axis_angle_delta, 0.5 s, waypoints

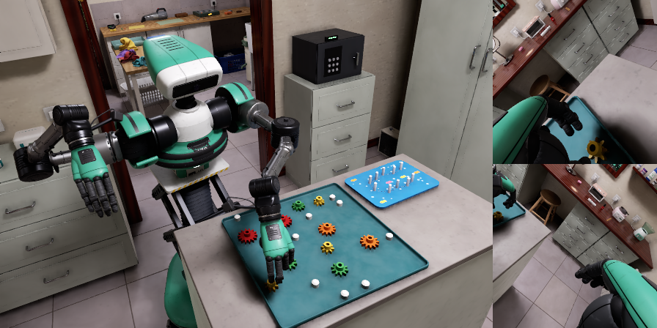R 359 -381 1148, 0 -1 -100, 100 -8 0, 96, tips 15 -12 123, 21 106 124, 4 106 125, -13 107 122, -28 104 102. L 657 -93 938, 1 0 -100, -91 40 -1, 36, tips 15 -22 124, 24 -72 125, 7 -72 125, -10 -40 66, -21 -39 60. Base. Camera 1177 -467 1665, -72 45 -52, 57 82 -7

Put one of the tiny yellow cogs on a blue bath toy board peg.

right position: 0.0 0.0 0.0
left position: -0.2 -0.2 -2.1; rotation: -0.52 0.81 -0.27 0.2; gripper: 3.6; thumb: 0.0 0.0 0.0; index: 0.0 0.0 0.0; middle: 0.0 0.1 0.0; ring: 0.0 0.0 0.0; little: 0.0 0.0 0.0
base: 0.0 0.0 0.0
